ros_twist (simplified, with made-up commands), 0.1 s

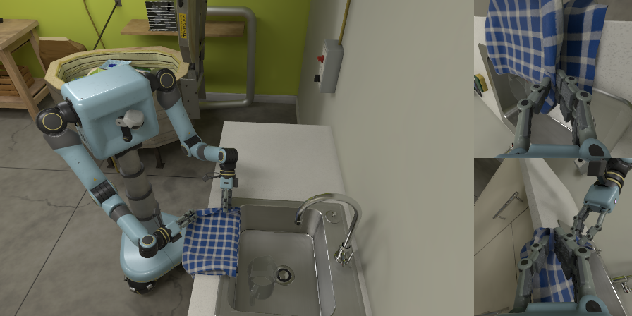R 489 49 953, -17 97 -16, 56 23 79, 3. L 561 165 954, 43 -44 -79, -56 55 -62, 4. Camera 1243 -339 2031, -56 47 -68, 65 76 -1

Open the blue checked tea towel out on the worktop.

right_twist: {linear: {x: -0.015, y: 0.010, z: -0.049}, angular: {x: 0.01, y: -0.04, z: 0.05}}
right_gripper: {position: 0.000}
left_twist: {linear: {x: -0.009, y: 0.010, z: -0.041}, angular: {x: 0.00, y: 0.00, z: 0.00}}
left_gripper: {position: 0.000}
